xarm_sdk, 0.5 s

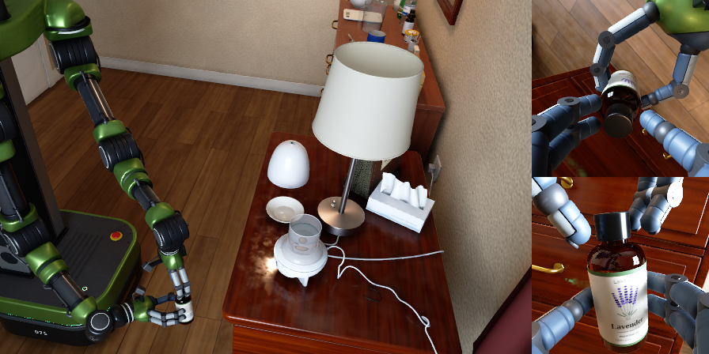R 574 -276 471, 98 17 9, 14 -95 28, 40, tips 0 -29 145, 12 28 146, -12 28 146. L 565 -259 536, 24 -25 -94, -60 72 -35, 35, tips 0 27 145, 12 -25 147, -12 -25 147. Camera 865 -999 1596, -8 78 -62, 98 16 7
right.set_servo_cartesian([573.8, -275.9, 471.0, 72.0, -72.7, 117.1])
right.set_gripper_position(268)
right.move_thumb(0.0, -29.0, 144.6)
right.move_index(11.5, 28.0, 146.0)
right.move_middle(-11.5, 27.9, 145.7)
left.set_servo_cartesian([564.8, -258.5, 536.0, -159.5, 1.4, -139.9])
left.set_gripper_position(237)
left.move_thumb(0.0, 26.9, 145.5)
left.move_index(11.5, -25.4, 146.8)
left.move_middle(-11.5, -25.4, 147.0)

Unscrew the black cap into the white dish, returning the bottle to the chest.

right.set_servo_cartesian([573.8, -275.8, 471.4, 72.0, -72.7, 117.2])
right.set_gripper_position(169)
right.move_thumb(0.0, 2.3, 133.3)
right.move_index(11.5, 3.0, 137.9)
right.move_middle(-11.5, 1.6, 135.8)
left.set_servo_cartesian([563.4, -257.9, 535.9, -160.9, 6.1, -151.8])
left.set_gripper_position(236)
left.move_thumb(0.0, 26.9, 145.6)
left.move_index(11.5, -25.3, 146.9)
left.move_middle(-11.5, -25.3, 147.0)
